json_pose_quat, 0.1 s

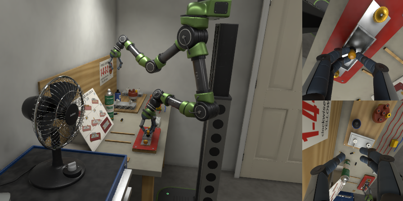R 663 -451 351, 0 1 -100, -92 -38 0, 34, tips 0 -26 145, 12 25 147, -12 25 146. L 303 117 64, 0 2 -100, 87 50 1, 9, tips 0 14 145, 12 -14 146, -12 -10 146. Base. Camera 139 1495 700, 10 -95 -30, -99 -12 4
{"right": {"position": [0.663, -0.451, 0.351], "rotation": [0.005, -0.832, 0.555, 0.005], "gripper": 0.034, "thumb": [0.000, -0.026, 0.145], "index": [0.012, 0.025, 0.147], "middle": [-0.012, 0.025, 0.146]}, "left": {"position": [0.303, 0.117, 0.064], "rotation": [0.004, -0.502, -0.865, -0.010], "gripper": 0.009, "thumb": [0.000, 0.014, 0.145], "index": [0.012, -0.014, 0.146], "middle": [-0.012, -0.010, 0.146]}, "base": [0.000, 0.000, 0.000]}

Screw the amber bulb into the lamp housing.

{"right": {"gripper": 0.035, "thumb": [0.000, -0.027, 0.145]}, "left": {"position": [0.303, 0.118, 0.064], "gripper": 0.000, "thumb": [0.000, 0.008, 0.143], "index": [0.012, -0.007, 0.144], "middle": [-0.012, -0.007, 0.145]}}
